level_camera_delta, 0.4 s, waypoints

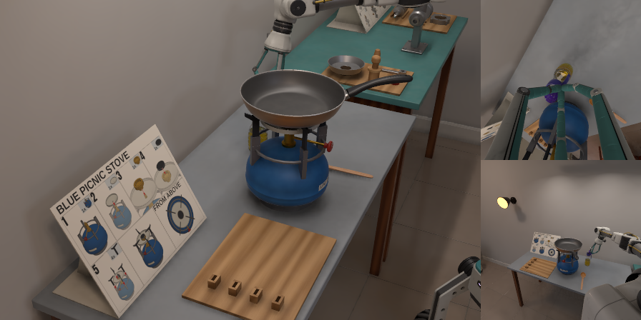R 89 901 1812, -22 95 -24, 95 16 -25, 0, tips 0 -4 199, 5 4 200, -5 4 200. Base. Camera 1089, 1 53 85, 100 -1 0

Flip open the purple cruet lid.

R502500499t500504498i494497498m505496498 B500500500
